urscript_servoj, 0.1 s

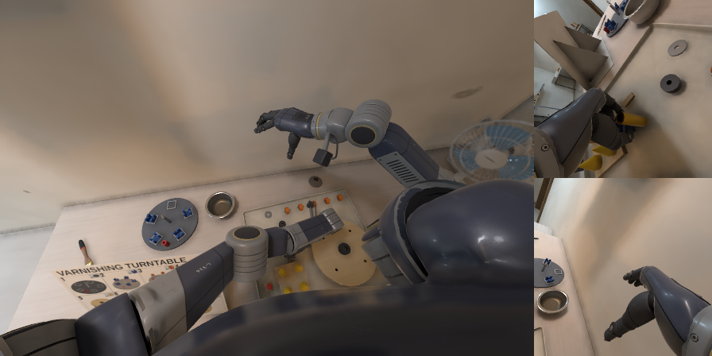R joints 79 63 -75 128 73 -56 3, 432 -150 421, 32 27 -91, 70 58 42, 96, tips 15 -12 123, 21 106 124, 4 106 125, -13 107 122, -28 104 102. L joints -68 54 -56 11 47 -100 154, 210 -153 31, -22 4 -97, -19 -98 0, 15, tips 15 -23 124, 15 -64 125, 7 -44 72, -10 -40 64, -21 -39 58. Torso joints 689. Base. Head -17 57. Camera 99 -24 786, 52 -16 -84, -30 -95 0
servoj([1.3706, 1.0982, -1.3026, 2.2412, 1.2768, -0.9805, 0.0507]) # right
rq_move(0) # right
set_thumb([0.015, -0.012, 0.123]) # right
set_index([0.021, 0.106, 0.124]) # right
set_middle([0.004, 0.106, 0.125]) # right
set_ring([-0.013, 0.107, 0.122]) # right
set_little([-0.028, 0.104, 0.102]) # right
servoj([-1.1895, 0.9395, -0.9752, 0.1989, 0.8169, -1.7368, 2.6962]) # left
rq_move(214) # left
set_thumb([0.015, -0.023, 0.124]) # left
set_index([0.015, -0.064, 0.125]) # left
set_middle([0.007, -0.044, 0.072]) # left
set_ring([-0.010, -0.040, 0.064]) # left
set_little([-0.021, -0.039, 0.058]) # left
set_torso([0.689])
set_base([0.000, 0.000, 0.0000])
set_head([-0.3046, 0.9958])

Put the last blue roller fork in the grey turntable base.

servoj([1.3692, 1.0984, -1.3027, 2.2409, 1.2755, -0.9805, 0.0520]) # right
servoj([-1.1240, 0.9199, -0.9870, 0.3358, 0.7981, -1.8080, 2.7350]) # left
rq_move(254) # left
set_thumb([0.016, -0.039, 0.121]) # left
set_index([0.017, -0.050, 0.122]) # left
set_middle([0.007, -0.044, 0.069]) # left
set_ring([-0.010, -0.040, 0.061]) # left
set_little([-0.020, -0.040, 0.055]) # left
set_base([0.000, 0.000, 0.0001])
